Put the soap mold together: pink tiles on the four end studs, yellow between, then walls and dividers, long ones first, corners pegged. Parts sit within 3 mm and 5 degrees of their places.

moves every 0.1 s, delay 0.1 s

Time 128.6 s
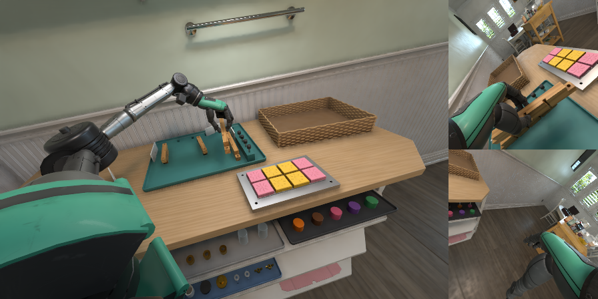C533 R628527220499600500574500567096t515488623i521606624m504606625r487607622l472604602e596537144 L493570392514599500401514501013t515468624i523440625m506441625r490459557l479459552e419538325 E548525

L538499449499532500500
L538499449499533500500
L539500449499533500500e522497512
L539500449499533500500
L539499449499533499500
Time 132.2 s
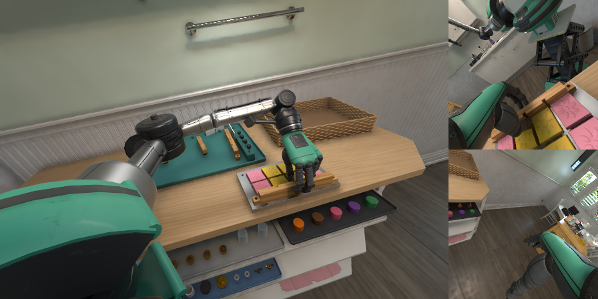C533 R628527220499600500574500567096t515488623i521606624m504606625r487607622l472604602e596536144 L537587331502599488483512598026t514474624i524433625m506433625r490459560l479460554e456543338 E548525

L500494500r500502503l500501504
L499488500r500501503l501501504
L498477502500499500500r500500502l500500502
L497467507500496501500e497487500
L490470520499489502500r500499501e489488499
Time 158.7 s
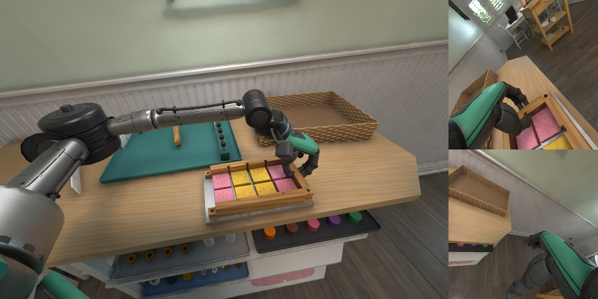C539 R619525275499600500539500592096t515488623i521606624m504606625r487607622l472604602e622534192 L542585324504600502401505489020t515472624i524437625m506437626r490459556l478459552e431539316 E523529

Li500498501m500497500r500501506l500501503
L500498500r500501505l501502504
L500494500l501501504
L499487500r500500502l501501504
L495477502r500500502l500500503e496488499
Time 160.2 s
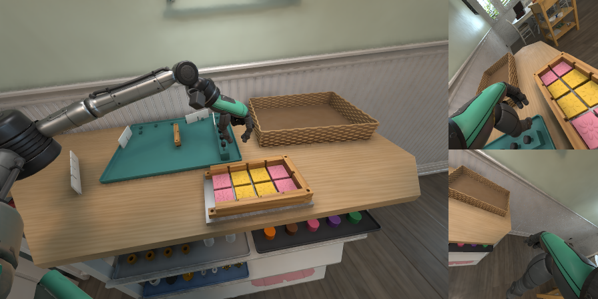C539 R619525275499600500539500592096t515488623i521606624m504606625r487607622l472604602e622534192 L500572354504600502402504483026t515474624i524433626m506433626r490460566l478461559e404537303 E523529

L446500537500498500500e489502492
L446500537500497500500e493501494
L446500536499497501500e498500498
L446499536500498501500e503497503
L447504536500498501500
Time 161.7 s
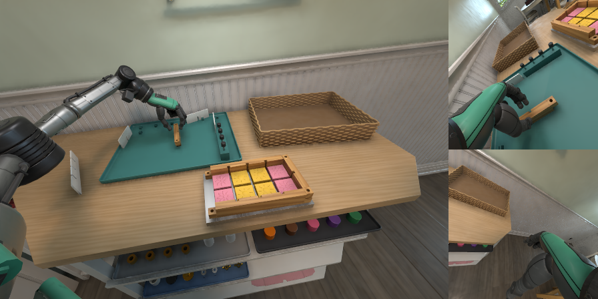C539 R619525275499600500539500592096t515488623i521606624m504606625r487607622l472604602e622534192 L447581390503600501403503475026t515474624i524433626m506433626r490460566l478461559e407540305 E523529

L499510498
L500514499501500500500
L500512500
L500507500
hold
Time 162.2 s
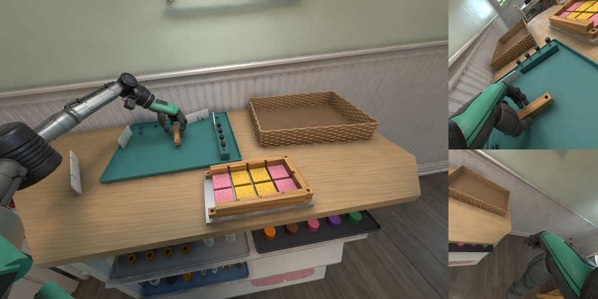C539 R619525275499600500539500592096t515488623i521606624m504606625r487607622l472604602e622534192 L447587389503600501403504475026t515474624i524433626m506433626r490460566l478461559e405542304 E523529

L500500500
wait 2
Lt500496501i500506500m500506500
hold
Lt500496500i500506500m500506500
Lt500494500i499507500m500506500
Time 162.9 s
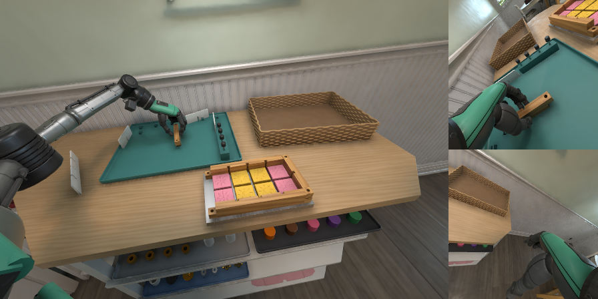C539 R619525275499600500539500592096t515488623i521606624m504606625r487607622l472604602e622534192 L447588389503600501403504475019t515471625i524437626m506437626r490460566l478461559e405542304 E523529

Lt500494500i499507500m500506500
Lt500497499i499503499m500502499
Lt501490496i499504497m500504497r500500498l501500499
Lt502483494i499507497m499506496r500500497l501500497
Lt502481494i499508497m499507497
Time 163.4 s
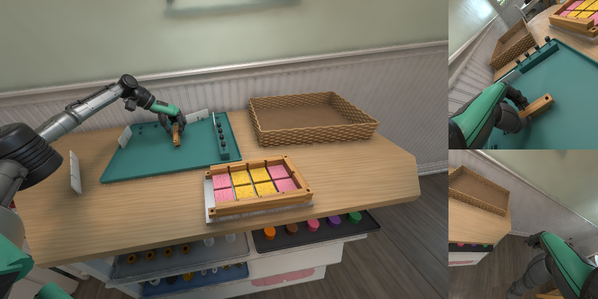C539 R619525275499600500539500592096t515488623i521606624m504606625r487607622l472604602e622534192 L447587389503600501403504475014t515470625i524441626m506440626r490460566l479461559e405542304 E523529

Lm499508497r500500497
L500496499i498509497r500500497l501499497
L500490499
L502479496r500500497
L506467489r500499497l500500498
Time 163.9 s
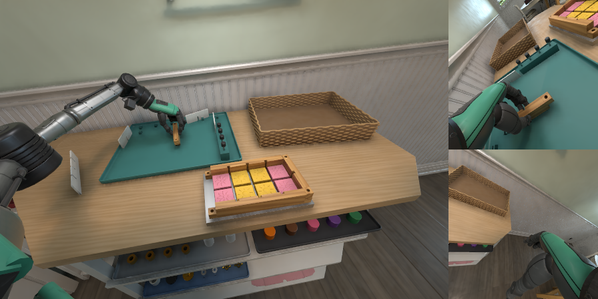C539 R619525275499600500539500592096t515488623i521606624m504606625r487607622l472604602e622534192 L447585389503600502403504475013t515469624i524441626m506441625r490460561l479460554e405541304 E523529

L512463475499501500500e482488485
L521469458499502500500e473489476
L527481446500503500500r500499498l500499498
L530492440499503500500
L532499438499503499500
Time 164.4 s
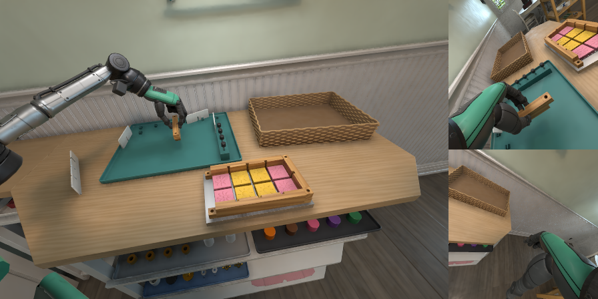C539 R619525275499600500539500592096t515488623i521606624m504606625r487607622l472604602e622534192 L455571372503600502403503477013t515469624i524441626m506441625r490459558l479460552e394537295 E523529

L532501437499503499500t501483495r499499499l500499499
L532500437499503499500
L532500437499503499500
L531500439499503499500
L529500442498503500500
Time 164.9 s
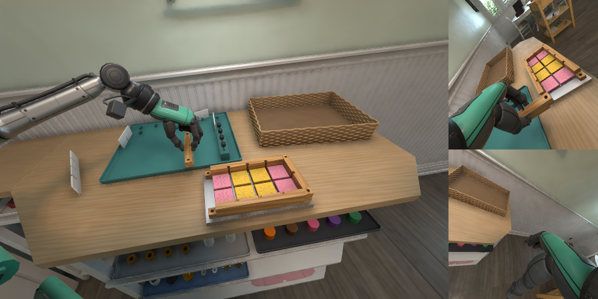C539 R619525275499600500539500592096t515488623i521606624m504606625r487607622l472604602e622534192 L472570338503600502402503482013t515468624i524441626m506440625r490458556l478458551e384536281 E523529

L524505453498503500500
L516512470
L508516484499501499500
L503517494
L500512499
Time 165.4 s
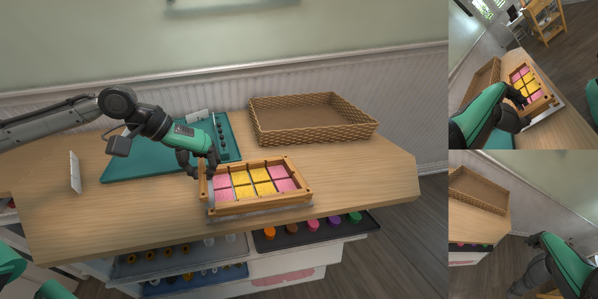C539 R619525275499600500539500592096t515488623i521606624m504606625r487607622l472604602e622534192 L483575317503600500401503486013t515468624i524441626m506440625r490458556l478458551e382536278 E523529

L500505500
hold
hold
hold
L503500500501500500500
L506500500
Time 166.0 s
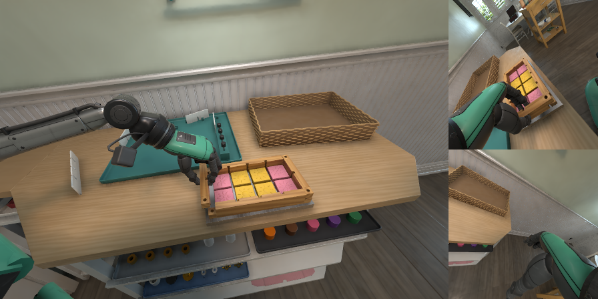C539 R619525275499600500539500592096t515488623i521606624m504606625r487607622l472604602e622534192 L483578317503600500401503486013t515468624i524441626m506440625r490458556l478458551e382536278 E523529

L505500499501500500500
L502500500
L501502500
L500503500
L500504499
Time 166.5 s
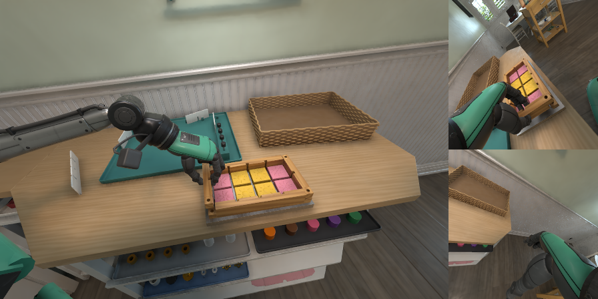C539 R619525275499600500539500592096t515488623i521606624m504606625r487607622l472604602e622534192 L485579317503600501401503486013t515468624i524441626m506440625r490458556l478458551e383536279 E523529

L500504499
L500505500
L500508500t500483494r500499499
L500509500
L500508500
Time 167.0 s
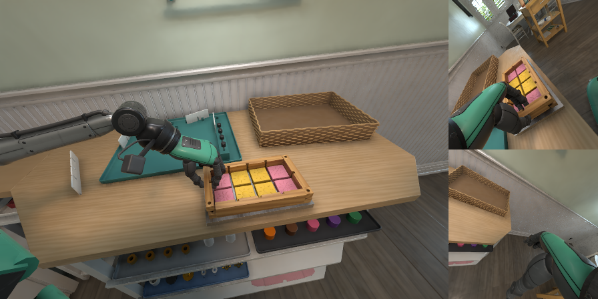C539 R619525275499600500539500592096t515488623i521606624m504606625r487607622l472604602e622534192 L485582317503600501401503486013t515468624i524441626m506440625r490458556l478458551e383537279 E523529

L500506500
L500504500
hold
hold
Lt501487496i499507498m500506497
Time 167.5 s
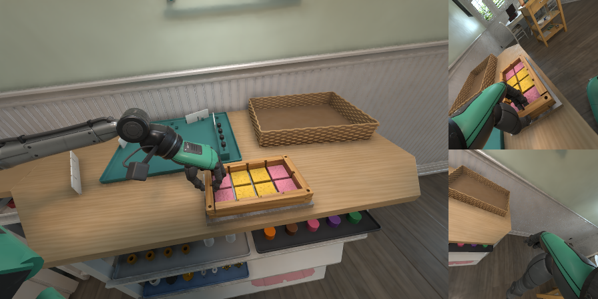C539 R619525275499600500539500592096t515488623i521606624m504606625r487607622l472604602e622534192 L485585317503600501401504486013t514468624i524441626m506440625r490457556l478458551e383537279 E523529

Lt500496499i500502499m500502499
Lt500501500i500499500m500499500
Lt500501500i500498500
Lt500501500i500498500m500498500
Lt500502500i500498500m500497500
Lt500505500i500493500m500493500r500501501l500501501
Li500494500r500501502
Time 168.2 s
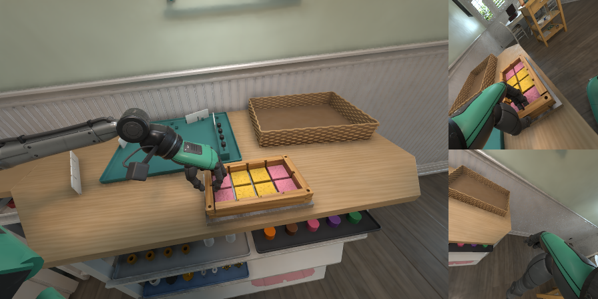C539 R619525275499600500539500592096t515488623i521606624m504606625r487607622l472604602e622534192 L485585317503600501401504486018t514471624i524438626m506438626r490457556l478458551e383537279 E523529

Lt501502500m500496500r500501505l500501504
Lr500501504l501501504
L500499500t501499500r500501507l501501506
L500493500
L499486500r500501505l500501504
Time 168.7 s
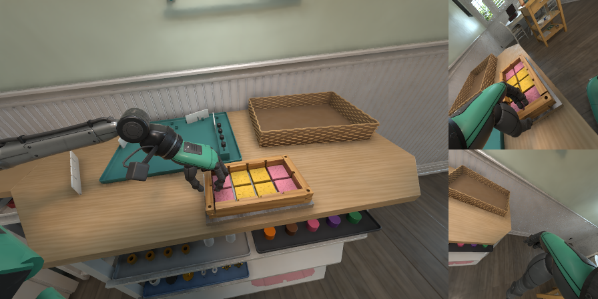C539 R619525275499600500539500592096t515488623i521606624m504606625r487607622l472604602e622534192 L485585317503600501401504486027t515474624i524432626m506432626r490459561l478460555e383537279 E523529

L494481501r500500502l500500502
L484479504500498500500
L466486509500495500500e486497472
L449495514500494499500e484498459
L438499517500493499500m501501500e486499455
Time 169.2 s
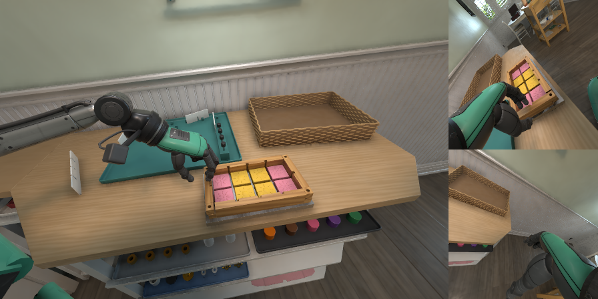C539 R619525275499600500539500592096t515488623i521606624m504606625r487607622l472604602e622534192 L477576319503600502402504483027t515474624i524432626m506432626r490460566l478461559e380535272 E523529

L433500518500492500500
L432500518500491500500
L433500518499491500500
L433501519499492500500
L433501519500492501500e499503485
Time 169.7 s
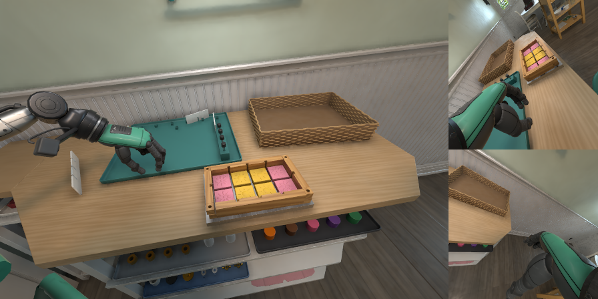C539 R619525275499600500539500592096t515488623i521606624m504606625r487607622l472604602e622534192 L442576329505600503405506468026t515474624i524432626m507433626r490460566l478461559e375535250 E523529

L433500518500492501500e500503493
L433499518500492500500e500502498
L433500519500491500500e500502504
L433500519500491501500
L433500519500492501500
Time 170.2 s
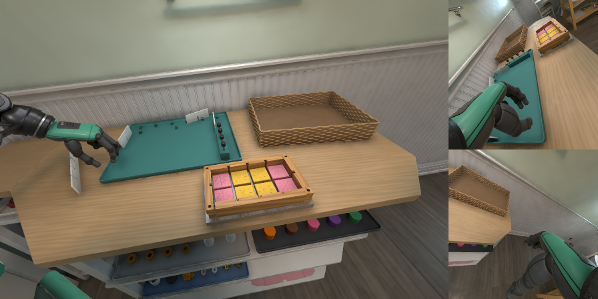C539 R619525275499600500539500592096t515488623i521606624m504606625r487607622l472604602e622534192 L405575340506600504412507454026t515474624i524432626m507433626r490460566l478461559e374536246 E523529

L434500519500492500500
L438502518500492500500
L446506516500493501500
L463510511500495502500
L481512506
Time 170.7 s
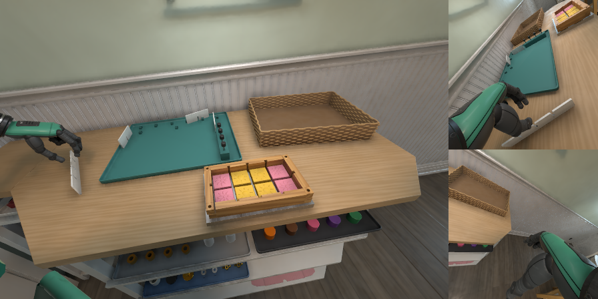C539 R619525275499600500539500592096t515488623i521606624m504606625r487607622l472604602e622534192 L371577349507600505420508441026t515474624i524432626m507433626r490460566l478461559e376536258 E523529

L493508503500499501500
hold
hold
hold
Lt500497500i500504500m500503500
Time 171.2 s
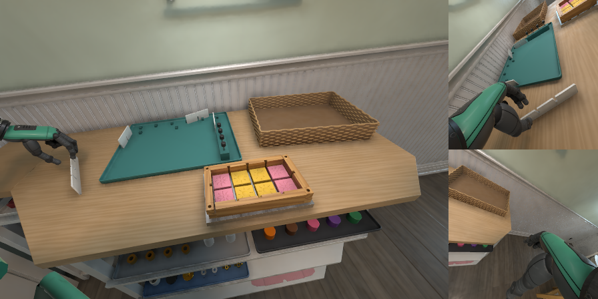C539 R619525275499600500539500592096t515488623i521606624m504606625r487607622l472604602e622534192 L365580351506600505421507439026t515474624i524432626m507433626r490460566l478461559e376536262 E523529

Lt500495500i500506500m500506500
L500500500t500495500i500506500
Lt500495500i500504500
Lt500498499i500502499m500502499
Lt500493498i499505498m499504498r500500499l501500499
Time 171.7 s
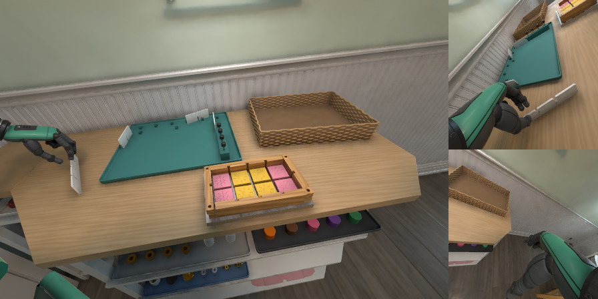C539 R619525275499600500539500592096t515488623i521606624m504606625r487607622l472604602e622534192 L365580351506600505421507439014t515468624i524439626m507439626r490460566l478461559e376536262 E523529

Lt500499500i500501500m500501500r500500501l501500500
L501501501t500495499i500503500m500503499r500500499
L501503502t501492498i499504499m500504499r500500497l500500498
L501507501t500502501i500498501m500499501r500500501l500500501
L500510500m500497501r500500501
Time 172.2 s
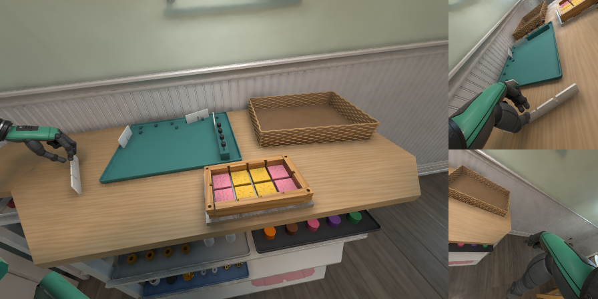C539 R619525275499600500539500592096t515488623i521606624m504606625r487607622l472604602e622534192 L366581352506600505421507439002t516461622i523444624m506444624r490460564l479461558e376536262 E523529

L500512499i501496501
L500511499
L500508500
L500504500
L500502500
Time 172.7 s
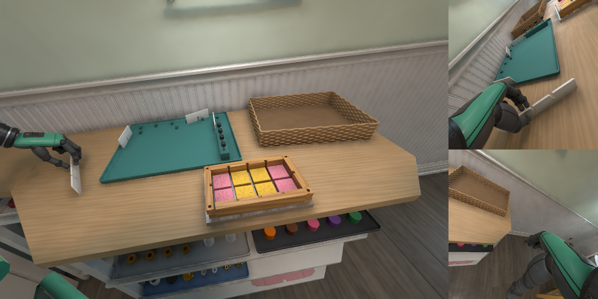C539 R619525275499600500539500592096t515488623i521606624m504606625r487607622l472604602e622534192 L366587352506600505421507439012t515467625i524440625m506440625r490460566l479461560e376537262 E523529

hold
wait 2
Lt500494500i500505500m500505500
hold
Lt500494500i500505500m500505500
Lt500495500i500506500m500505500
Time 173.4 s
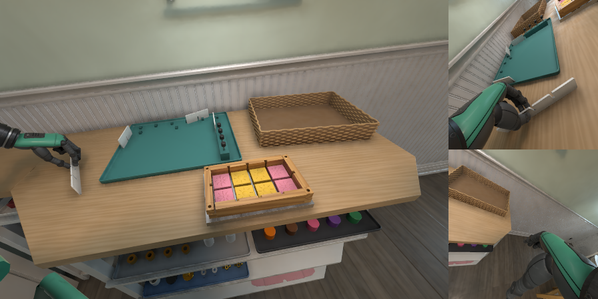C539 R619525275499600500539500592096t515488623i521606624m504606625r487607622l472604602e622534192 L366587351506600505421507439003t515462625i524444626m506444625r490460566l479461560e376537262 E523529

Lt500499500m500505500
Lt500495498i499502499m500502499
Lt501488495i498504497m499503497r500500498l500500498
Lt502480492i498506496m499505496r500500497
L500497500i498508497m499507496l501500497
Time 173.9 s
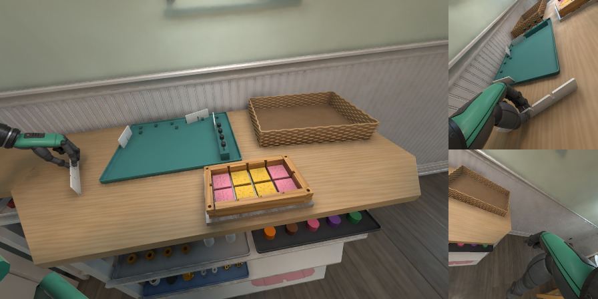C539 R619525275499600500539500592096t515488623i521606624m504606625r487607622l472604602e622534192 L366587351506600505421507439000t515461624i524446625m506446625r490460565l479461559e376537262 E523529

L500492500r500500497
L502482499500501500500t502484494r500500497l501499497
L507469498500503500500
L519462497499508500500r500500497l500500498
L536461494499514500500l500500498
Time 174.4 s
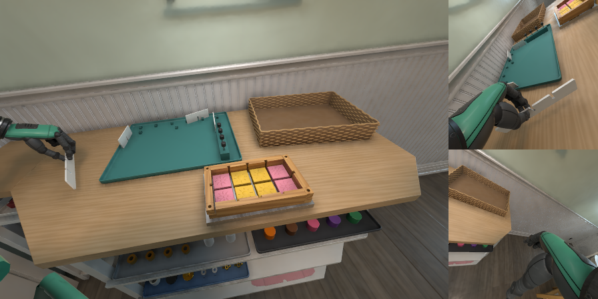C539 R619525275499600500539500592096t515488623i521606624m504606625r487607622l472604602e622534192 L368577351506600505419507442000t515460624i523446626m506446625r490460561l479460555e376536261 E523529

L550469492500519500500r500499497l500500498
L558482489500523500500
L563492488499525499500r500499498l500499498e501504503
L565497489499526499500
L565500490500526499500
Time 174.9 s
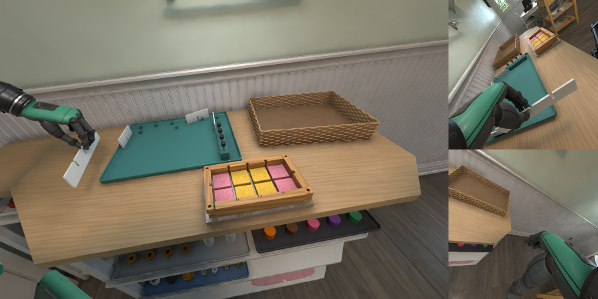C539 R619524274499600500539500592096t515488623i521606624m504606625r487607622l472604602e622534192 L401565344506600501402506483000t515460624i523446626m506446625r490459557l478459552e376535262 E523529

L565500489499526499500i498509496r499499499l500499499
L565500488499526499500
L565500488499526499500
L565500488499525499500
L565500489500525499500
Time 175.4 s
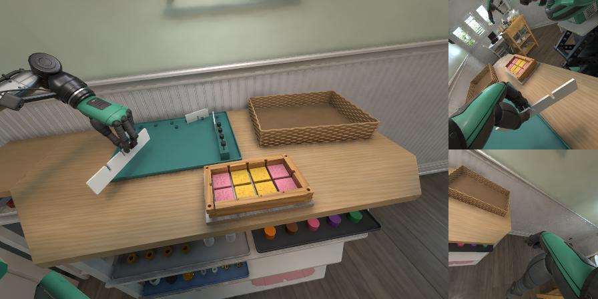C539 R619524274499600500539500592096t515488623i521606624m504606625r487607622l472604602e622534192 L432565338506600498404506526000t515460624i523446625m506446625r490458556l478458551e379535271 E523529

L564500489500525499500
L564500488499525499500e524497540
L564500488499525499500e531497541
L564499488500525499500e537498542
L564502488500525500500
